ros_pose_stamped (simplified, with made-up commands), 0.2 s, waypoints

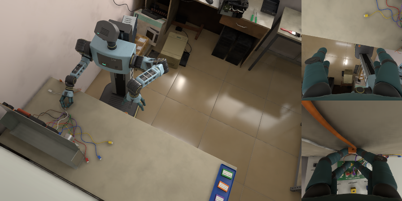R 444 -288 28, 82 2 -57, -2 100 0, 15, tips 18 -15 131, 19 17 131, -19 13 131, -19 -10 131. L 454 300 461, 0 0 -100, 0 -100 0, 112, tips 19 66 131, 19 -66 131, -19 -66 131, -19 66 131. Base. Camera 1056 475 1730, -46 -6 -89, -28 96 8
right_pose: {position: {x: 0.4441, y: -0.2879, z: 0.0277}, orientation: {x: -0.010, y: 0.886, z: 0.007, w: 0.464}}
right_gripper: {position: 0.0155}
right_thumb: {thumb_x: 0.0184, thumb_y: -0.0147, thumb_z: 0.1315}
right_index: {index_x: 0.0186, index_y: 0.0170, index_z: 0.1314}
right_middle: {middle_x: -0.0186, middle_y: 0.0128, middle_z: 0.1311}
right_ring: {ring_x: -0.0186, ring_y: -0.0103, ring_z: 0.1314}
left_pose: {position: {x: 0.4537, y: 0.2999, z: 0.4607}, orientation: {x: 1.000, y: 0.001, z: -0.001, w: 0.001}}
left_gripper: {position: 0.1117}
left_thumb: {thumb_x: 0.0186, thumb_y: 0.0661, thumb_z: 0.1310}
left_index: {index_x: 0.0186, index_y: -0.0661, index_z: 0.1311}
left_middle: {middle_x: -0.0186, middle_y: -0.0661, middle_z: 0.1311}
left_ring: {ring_x: -0.0186, ring_y: 0.0661, ring_z: 0.1310}
base: {forward: 0.0000, left: 0.0000, turn_left: 0.000}

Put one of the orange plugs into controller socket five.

right_pose: {position: {x: 0.4445, y: -0.2886, z: 0.0265}, orientation: {x: -0.016, y: 0.888, z: 0.010, w: 0.460}}
right_gripper: {position: 0.0166}
right_thumb: {thumb_x: 0.0183, thumb_y: -0.0158, thumb_z: 0.1314}
right_index: {index_x: 0.0186, index_y: 0.0173, index_z: 0.1320}
right_middle: {middle_x: -0.0186, middle_y: 0.0078, middle_z: 0.1311}
right_ring: {ring_x: -0.0186, ring_y: -0.0043, ring_z: 0.1314}
left_pose: {position: {x: 0.4549, y: 0.2992, z: 0.4604}, orientation: {x: 1.000, y: 0.001, z: 0.000, w: 0.000}}
base: {forward: 0.0003, left: 0.0000, turn_left: 0.001}
